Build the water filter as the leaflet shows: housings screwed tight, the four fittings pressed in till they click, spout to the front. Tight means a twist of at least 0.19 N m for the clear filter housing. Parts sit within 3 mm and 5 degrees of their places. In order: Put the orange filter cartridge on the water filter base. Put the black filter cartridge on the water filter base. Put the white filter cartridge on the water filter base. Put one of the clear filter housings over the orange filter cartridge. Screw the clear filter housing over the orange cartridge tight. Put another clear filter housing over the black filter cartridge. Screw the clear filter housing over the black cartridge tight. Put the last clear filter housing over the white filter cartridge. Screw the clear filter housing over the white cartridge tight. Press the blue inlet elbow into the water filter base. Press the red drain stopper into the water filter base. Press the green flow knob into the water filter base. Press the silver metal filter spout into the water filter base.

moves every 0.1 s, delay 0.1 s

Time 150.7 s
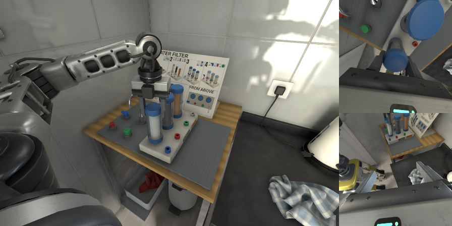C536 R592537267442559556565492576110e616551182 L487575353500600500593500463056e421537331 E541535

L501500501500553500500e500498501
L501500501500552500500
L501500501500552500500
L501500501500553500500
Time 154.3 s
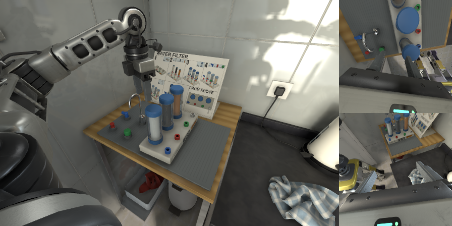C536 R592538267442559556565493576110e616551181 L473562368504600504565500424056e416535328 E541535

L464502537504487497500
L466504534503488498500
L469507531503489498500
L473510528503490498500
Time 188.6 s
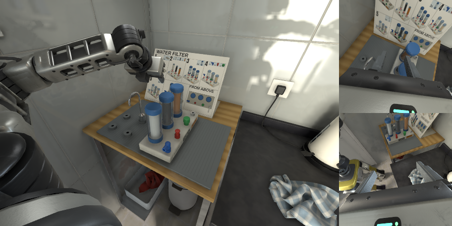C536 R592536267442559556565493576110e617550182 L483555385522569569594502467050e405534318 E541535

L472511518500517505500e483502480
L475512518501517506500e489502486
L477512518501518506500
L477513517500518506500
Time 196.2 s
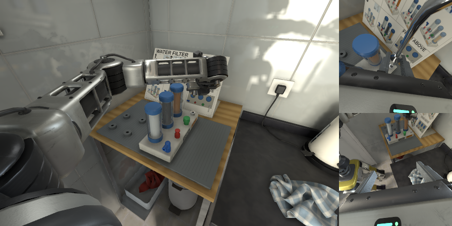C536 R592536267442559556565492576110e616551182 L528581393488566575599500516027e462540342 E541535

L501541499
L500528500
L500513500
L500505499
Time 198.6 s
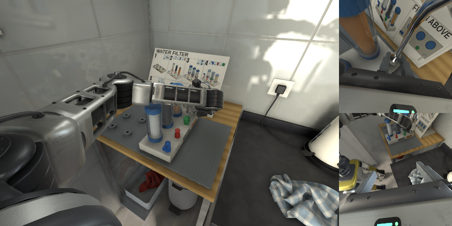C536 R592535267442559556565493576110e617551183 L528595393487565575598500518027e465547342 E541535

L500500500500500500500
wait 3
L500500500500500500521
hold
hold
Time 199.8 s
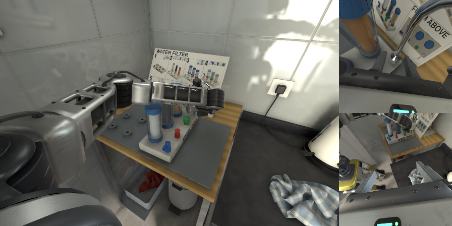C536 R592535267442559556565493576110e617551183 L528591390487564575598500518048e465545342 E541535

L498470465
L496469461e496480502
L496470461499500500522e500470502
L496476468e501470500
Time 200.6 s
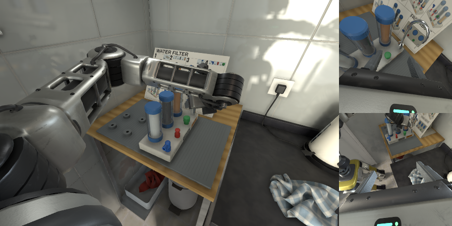C536 R592535267442559556565493576110e617551183 L526573368487565575598500518070e463530342 E541535

L500501500
hold
hold
hold
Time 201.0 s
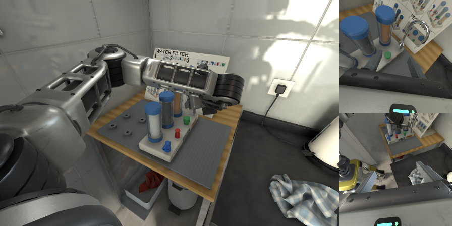C536 R592535267442559556565493576110e617551183 L526574368487565575598500518070e463530342 E541535

hold
hold
hold
hold
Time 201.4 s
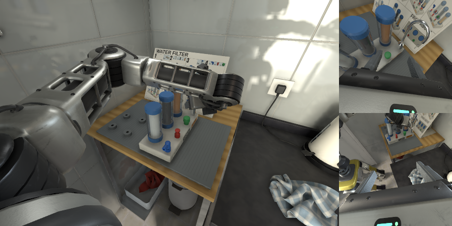C536 R592535267442559556565493576110e617551183 L526574368487565575598500518070e464530342 E541535

done
